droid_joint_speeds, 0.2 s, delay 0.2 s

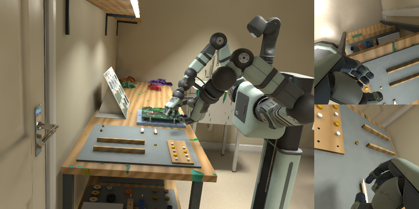R joints 157 5 -3 130 -23 -1 -43, 436 -136 92, -1 -1 -100, 73 68 -1, 11, tips 14 23 91, 14 57 91, 6 36 62, -8 34 55. L joints 145 72 68 93 84 -38 66, 473 335 267, 56 -79 -24, 14 -19 97, 25, tips 12 -21 105, 18 -58 106, 4 -58 106, -10 -58 102. Torso joints 622. Base. Camera 622 1201 500, -8 -97 -24, -99 5 9

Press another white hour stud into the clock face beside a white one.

[-0.04, -0.50, 0.59, -0.25, 0.23, 0.14, 0.76, 0.86, 0.000, 0.000, 0.000, 0.000, 0.000, 0.000, 0.000, 0.000, 0.000, 0.000, 0.000, 0.000, 0.00, 0.00, 0.00, 0.01, 0.00, 0.00, 0.01, 0.69, 0.000, 0.000, 0.000, 0.000, 0.000, 0.000, 0.000, 0.000, 0.000, 0.000, 0.000, 0.000, 0.000, 0.000, 0.000, 0.00]
